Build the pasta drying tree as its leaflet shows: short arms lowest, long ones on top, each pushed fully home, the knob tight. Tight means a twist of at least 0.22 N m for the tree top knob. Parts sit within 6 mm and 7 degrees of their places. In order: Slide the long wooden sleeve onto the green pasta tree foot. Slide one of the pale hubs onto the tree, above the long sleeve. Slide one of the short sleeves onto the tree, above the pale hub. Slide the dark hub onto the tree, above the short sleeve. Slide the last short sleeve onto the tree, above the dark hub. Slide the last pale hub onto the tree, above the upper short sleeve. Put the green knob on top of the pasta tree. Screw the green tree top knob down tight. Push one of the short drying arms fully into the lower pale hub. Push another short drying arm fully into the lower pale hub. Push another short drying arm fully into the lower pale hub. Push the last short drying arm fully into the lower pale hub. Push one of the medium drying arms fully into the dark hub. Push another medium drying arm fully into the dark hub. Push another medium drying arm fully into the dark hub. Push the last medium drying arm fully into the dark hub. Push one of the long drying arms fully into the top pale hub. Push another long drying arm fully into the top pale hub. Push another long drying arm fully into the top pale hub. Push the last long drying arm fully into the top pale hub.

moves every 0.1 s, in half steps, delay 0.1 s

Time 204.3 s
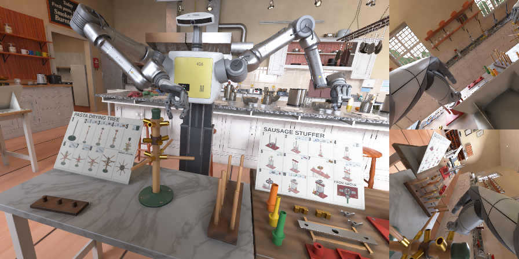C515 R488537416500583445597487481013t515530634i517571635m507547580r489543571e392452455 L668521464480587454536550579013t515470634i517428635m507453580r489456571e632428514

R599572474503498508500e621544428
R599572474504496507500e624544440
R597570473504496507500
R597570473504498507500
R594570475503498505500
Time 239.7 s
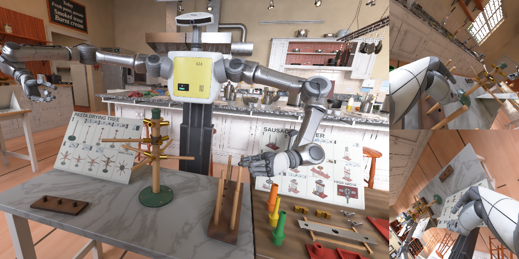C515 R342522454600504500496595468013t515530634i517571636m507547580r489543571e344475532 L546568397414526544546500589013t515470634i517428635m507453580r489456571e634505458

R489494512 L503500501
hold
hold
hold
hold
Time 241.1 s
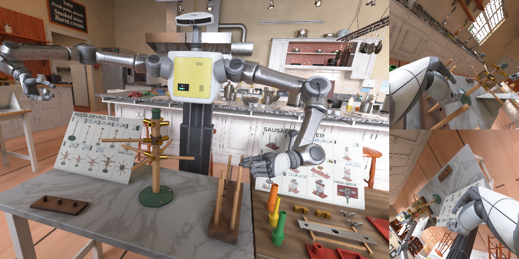C515 R340522456600504500497595468013t515530634i517571636m507547580r489543571e344475532 L546568397414526544545500589013t515470634i517428635m507453580r489456571e634505458

R502498503 L499502503
L498508504
L498518504501500502500
L499528503
L499534503
L499534503t500499500i499499500
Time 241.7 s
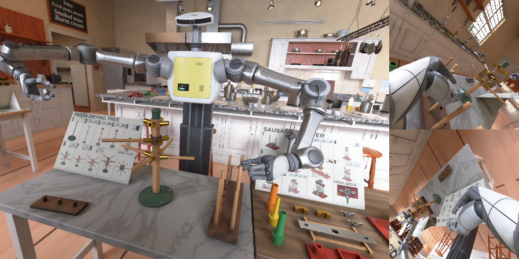C515 R340522456600504500497595468013t515530634i517571636m507547580r489543571e344475532 L546573398414526544545500589013t515470634i517428635m507453580r489456571e632509457

L501526502t500497500i499502500
L501516502
Li500503500
Lt500498500
Lt500493498i501506498m500500498r500500498
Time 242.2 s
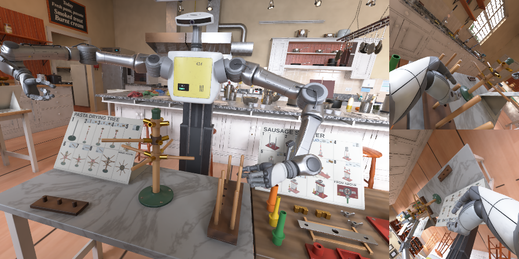C515 R340522456600504500497595468013t515530634i517571636m507547580r489543571e344475532 L546578398414526544545500589010t516467634i516430635m507453580r489456571e631512457

Lt500501500i500501500m499500500r500501500
L501500502t500498500i501502500
Lt500502501i500498501r500500501
Lt500498501i500502501m500500501
Lt500497501
Lt501496500i500503500
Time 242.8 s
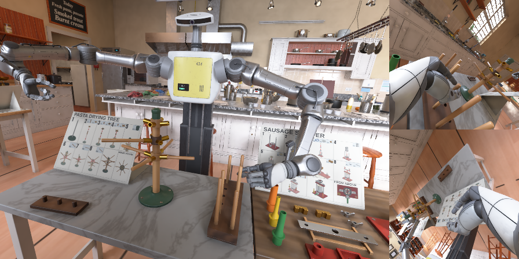C515 R340522456600504500497595468013t515530634i517571636m507547580r489543571e344475532 L546578398414526544545500589006t516465634i517432635m507453580r489457571e631512457

Lt501495500i500505500
Lt501495500i500505500
L501498502t500498500i500503500
Lt500494498i501506498m500500499
Lt501488495i502512495m500500497r500500497
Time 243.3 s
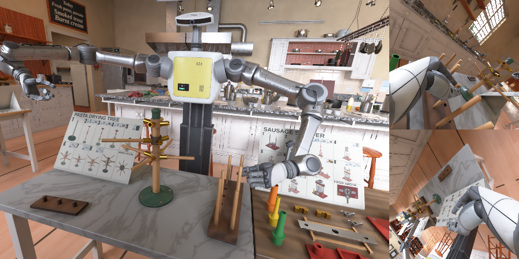C515 R340522456600504500497595468013t515530634i517571636m507547580r489543571e344475532 L546578398414526544545500589000t517461635i517436636m507453580r489457571e631512457

Lt502483493i503516493m500500496
Lt502483494r500500497
Lt502483494i503516494m500500497r500500497
Lt501483494m500500497r500500497
Lt501483494m500500497r500500497
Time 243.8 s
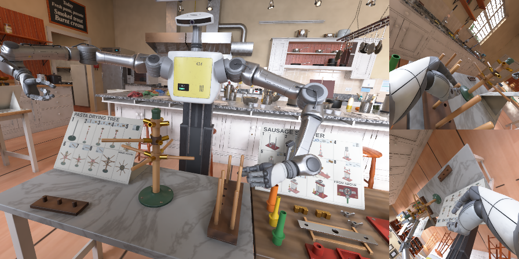C515 R340522456600504500497595468013t515530634i517571636m507547580r489543571e344475532 L546578398414526544545500589000t517460634i518437635m507453576r489456567e631512457

Lt501483494m500500497r500499497
Lt501483494m500500497r500499497
L501498502t501484494m500500497r500499497
L501492502t501484494m500500497
L501486502t501484494m500500497r500499498
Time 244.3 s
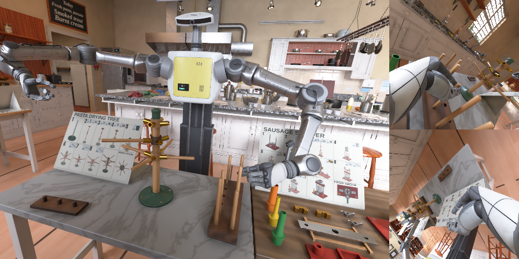C515 R340522456600504500497595468013t515530634i517571636m507547580r489543571e344475532 L546578398414526544545500589000t517460634i518437635m507453571r489455562e631512457

L501474502t501484494m500499497
L501464502498502501500t501484494r500498499
L501448504497504502500t501484494
L497436507495506503500t501484494
L495426511489512505500t501484494
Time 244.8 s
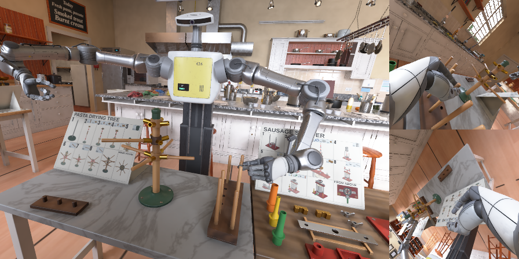C515 R340522456600504500497595468013t515530634i517571636m507547580r489543571e344475532 L545569398414526545547501588000t517459634i518437635m507452568r489453560e634505458

L490422517483518507500t501484494
L484418523475526510500t502484494
L480416528470532513500t502484494
L475422531467536515500t502484494
L473432535465538516500t502484494
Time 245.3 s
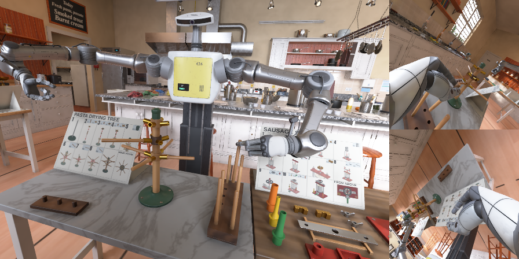C515 R340522456600504500497595468013t515530634i517571636m507547580r489543571e344475532 L542549404423530556563522575000t517459634i518437635m507452568r489453560e634497456

L470448537465536516500t502484494
L468462538463536517500t502484494
L466478540462534519500t502484494e474518469
L465490541460534520500t502484494e472522469
L463496542463534520500t502484494e469526468
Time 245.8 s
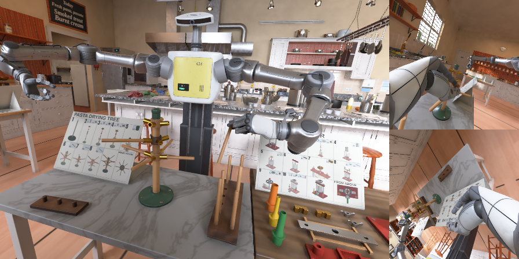C515 R340522456600504500497595468013t515530634i517571636m507547580r489543571e344475532 L535539412436539566575549544000t517459634i518437635m507452568r489453560e631498452

L462498540463534520500t502484494e469522468
L462500540460532520500t502484494e469520468
Re500498493 L464504539460530520500t502484494e469524472
L465506541460530520500t502484494
L466510540460528520500
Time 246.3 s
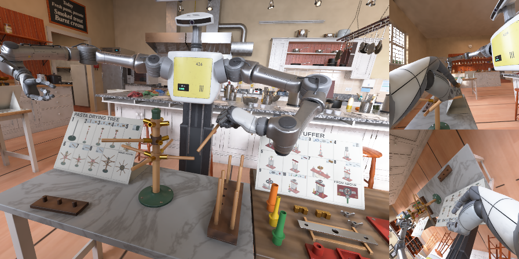C515 R340522456600504500497595468013t515530634i517571636m507547580r489543571e344474532 L525540423447553566571570502000t517459634i518437635m507452568r489453560e624504445

L465514538457526519500
L464516536457526519500
L465518531462524519500
L467516527465520516500
L472512519473516513500
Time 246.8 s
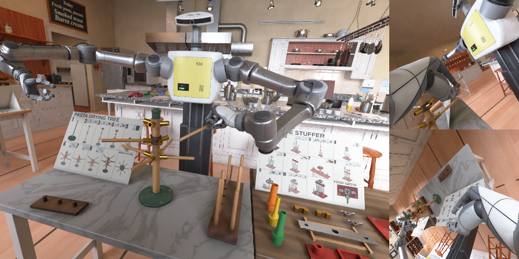C515 R340522456600504500497595468013t515530634i517571636m507547580r489543571e344474532 L515545432451568555552573457000t517459634i518437635m507452568r489453560e616509439

L478508515480512509500
L486506507489508505500
L492502503
L497500499498500501500
hold
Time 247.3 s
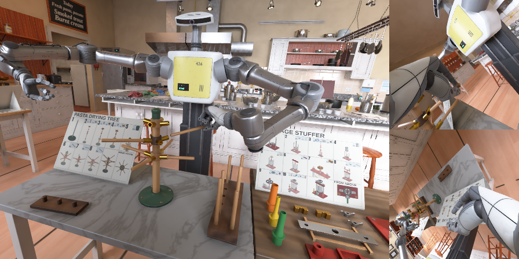C515 R340522456600504500497595468013t515530634i517571636m507547580r489543571e344474532 L510547434451571550544570444000t517459634i518437635m507452568r489453560e612511436

hold
hold
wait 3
L500500500501498497500
L496500498
L494500499501496497500
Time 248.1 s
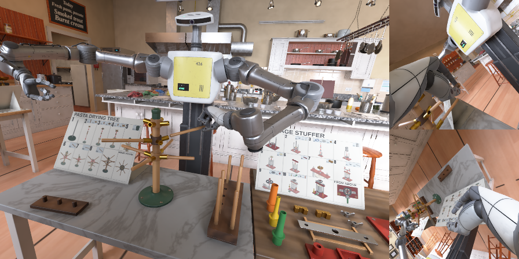C515 R340522456600504500497595468013t515530634i517571636m507547580r489543571e344474532 L509547434451572550546569444000t517459634i518437635m507452568r489453560e612511436

L496500498501496497500
hold
L500498500
hold
hold
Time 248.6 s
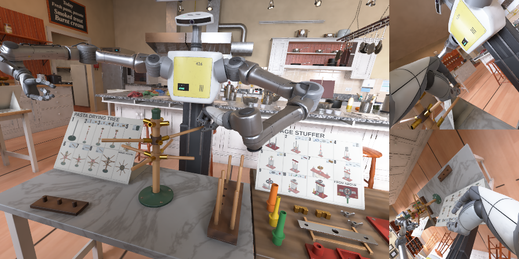C515 R340522456600504500497595468013t515530634i517571636m507547580r489543571e344474532 L508548433452573549548569445000t517459634i518437635m507452568r489453560e612511436

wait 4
L500500500
L497500499
L496500498
L498500497
L499500498501498502500
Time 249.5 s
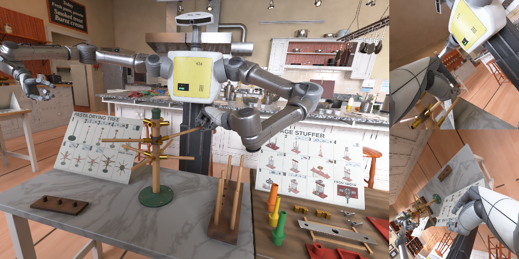C515 R340522456600504500497595468013t515530634i517571636m507547580r489543571e344474532 L507548432452572549547569445000t517459634i518437635m507452568r489453560e611511435

hold
hold
hold
L500498500
L496498498
L491500494499500498500
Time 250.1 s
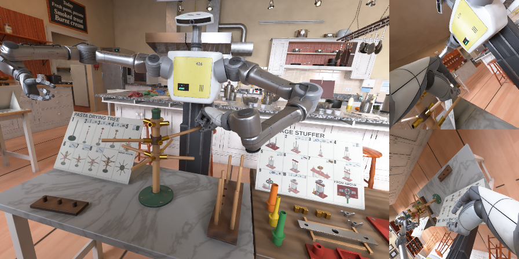C515 R340522456600504500497595468013t515530634i517571636m507547580r489543571e344474532 L506548432451572549548569446000t517459634i518437635m507452568r489453560e610512435

L484500491
L482500491
L483500490
L490500492499500498500
L493500497
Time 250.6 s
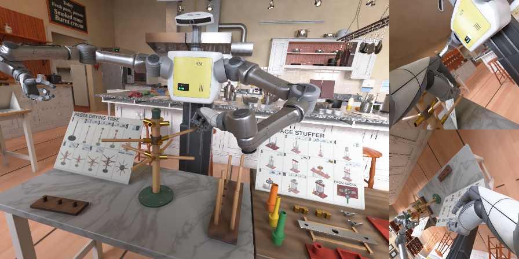C515 R340522456600504500497595468013t515530634i517571636m507547580r489543571e344474532 L502548429452572549548569446000t517459634i518437635m507452568r489453560e607512433

L497500499500500500500
hold
hold
hold
L500500500500500500500t502492498i501508498
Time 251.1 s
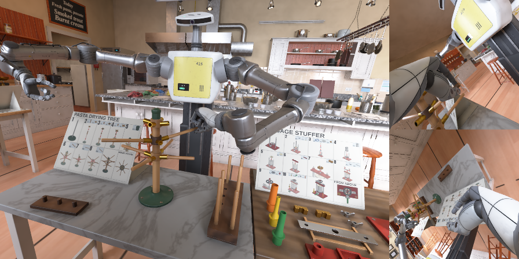C515 R340522456600504500497595468013t515530634i517571636m507547580r489543571e344474532 L501548429452573549548569446000t517459634i518437635m507452568r489453560e605512432

L500502500t500501500i499500500
L500504500i500499500
L501504502
L504502502t500500499i500499500
Lt500501500
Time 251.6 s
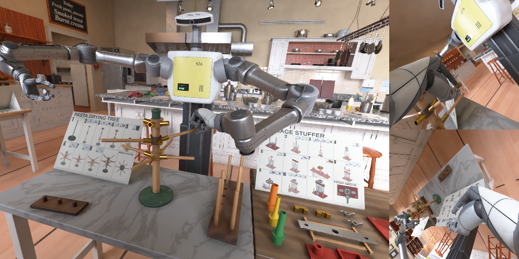C515 R340522456600504500497595468013t515530634i517571636m507547580r489543571e344474532 L501549428452573549548569446002t517461634i518435636m507452568r489453560e605513432

L508498502t499505500i499495500m500500501
L511496502t498508500i499493499m500500502r500502505
L518490502i499495500m500501508
L526484502498500501500t499504500m500501505r500501506
L537484501494502506500m500503505r500501506
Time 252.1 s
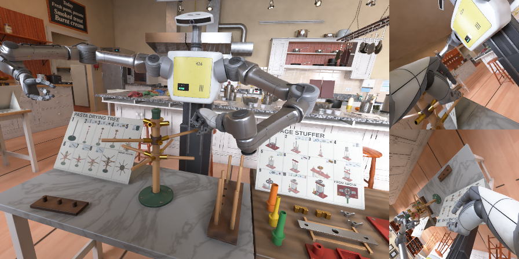C515 R340522456600504500497595468013t515530634i517571636m507547580r489543571e344474532 L503549429452573549548569446012t516468634i517429635m507452571r489455564e606512432

L543488503491502511500m500502504r500501505
L546496503486502519500m500501504r500501504
L548506504479504526500r500501502
L549518501472506533500m500499502
L549526501467508537500
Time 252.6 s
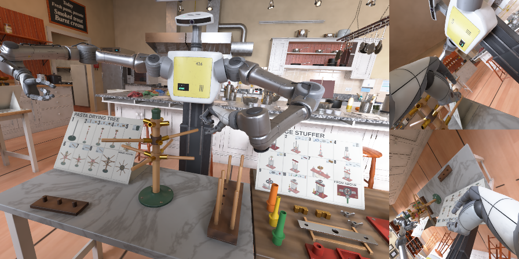C515 R340522456600504500497595468013t515530634i517571636m507547580r489543571e344474532 L513547428444571542539568438012t515470634i517428636m507455578r489456571e615511438

L550530502464508536500m500499502
L553534503462506533500
L554536502458506531500
L556536501457506529500
L558536500455506526500e531496535
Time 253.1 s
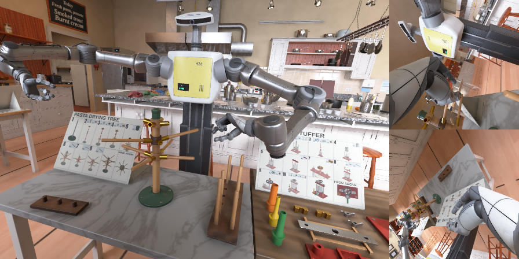C515 R340522456600504500497595468013t515530634i517571636m507547580r489543571e344474532 L526555427423560522513548413012t515470634i517428636m507454580r489457571e625515451

L556536501454508521500e530490533
L552536501454508517500e528488531
L547534502456508513500
L538528503462506509500
L530522501472504505500
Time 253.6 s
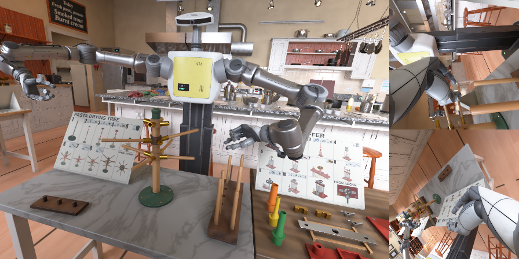C515 R340522456600504500497595468013t515530634i517571636m507547580r489543571e344474532 L538564427415552506502515401012t515470634i517428636m507454580r489457571e632512458

L520516501482502502500
L510510500490502500500
L506504501
hold
hold
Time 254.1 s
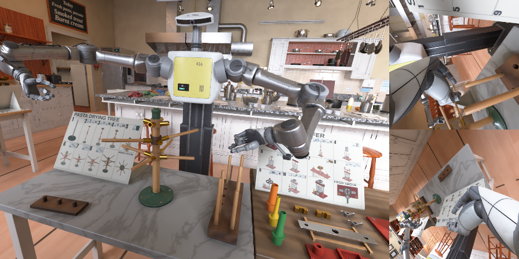C515 R340522456600504500497595468013t515530634i517571636m507547580r489543571e344474532 L542568426413550500500500400012t515470634i517428636m507454580r489457571e634511461

hold
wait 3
L498504501498500501500
L498510501
L498520501
L498528501
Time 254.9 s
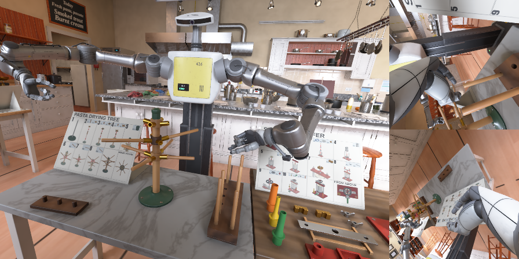C515 R340522456600504500497595468013t515530634i517571636m507547580r489543571e344474532 L542569426413550500500500400012t515470634i517428636m507454580r489457571e634512461

L498534501
L499534503i500502500
L501526502t500499500i500503499
L501516502t501493499i501508498m500499499r500500498
L501506502t500498500i499502500m500499501r500499500
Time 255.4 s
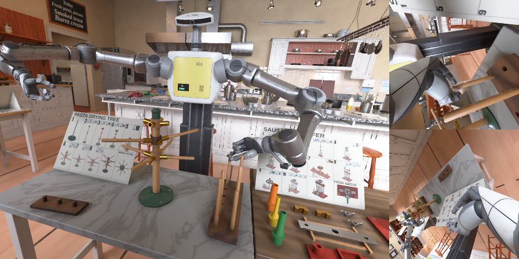C515 R340522456600504500497595468013t515530634i517571636m507547580r489543571e344474532 L541577426413550500500500400011t515469634i517431635m507454580r489457571e632516461

L501502502t500497499i500503499m499500500r500500499
Lt499502501i499497501m499500501r500500501
hold
Li500498501
Lt500497500i500503500
L504498502t501494500i500505500
Li500505500
